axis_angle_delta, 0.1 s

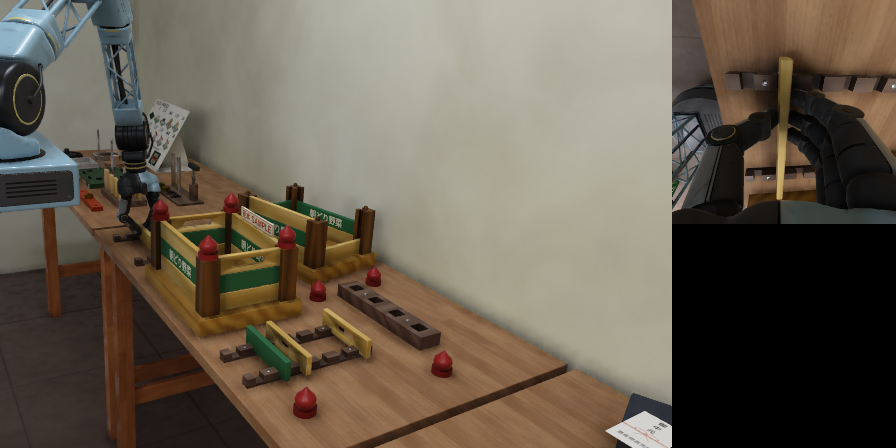R 478 451 47, 9 0 -100, 100 -3 9, 7, tips 0 -17 175, 30 13 178, 0 13 178, -30 13 178. Base. Camera -97 -1284 648, 57 77 -30, 82 -57 7

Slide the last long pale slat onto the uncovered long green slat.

position: 0.0 0.0 0.7; gripper: 0.0; thumb: 0.0 2.3 -1.1; index: 0.0 -1.3 -0.6; middle: 0.0 -1.2 -0.5; ring: 0.0 -1.4 -0.6
base: 0.0 0.0 0.0
